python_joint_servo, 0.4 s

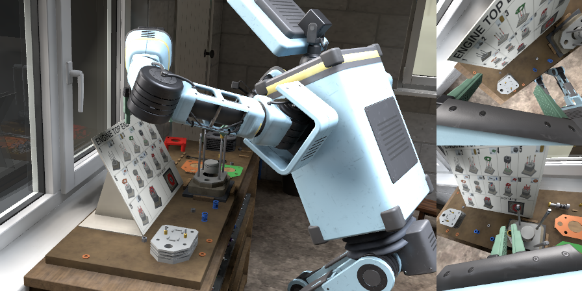R joints 118 34 -86 138 -127 68 61, 416 1 249, 46 54 -71, 76 -65 0, 10. L joints 147 64 -94 112 -71 104 20, 439 328 341, -1 0 -100, -51 -86 1, 110. Torso joints 362. Base. Camera -434 1259 665, 54 -79 -29, -81 -58 7
right.servo_j([2.054, 0.602, -1.496, 2.411, -2.223, 1.191, 1.056])
right.gripper.move(0.010)
left.servo_j([2.574, 1.110, -1.647, 1.950, -1.234, 1.817, 0.341])
left.gripper.move(0.110)
torso.move(0.362)
base.move(0.000, 0.000, 0.000)

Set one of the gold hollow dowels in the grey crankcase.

right.servo_j([2.005, 0.604, -1.554, 2.408, -2.316, 1.165, 1.069])
right.gripper.move(0.000)
left.servo_j([2.571, 1.110, -1.649, 1.950, -1.235, 1.815, 0.340])
torso.move(0.363)
